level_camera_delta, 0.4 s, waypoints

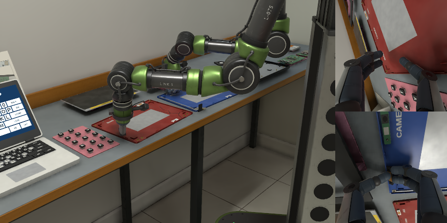R 6 600 1612, -4 100 -3, 70 1 -72, 0, tips 0 -9 129, 12 8 130, -12 8 131. L -165 569 1258, -17 65 75, 13 76 -63, 36, tips 0 27 146, 12 -26 146, -12 -26 146. Base. Camera 605, 0 39 92, 100 1 0

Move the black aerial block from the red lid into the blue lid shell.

R501486500500500499499t500506497i500497499m500498500 L501510500501499500528t500529501i500500500m500500500 B500501500
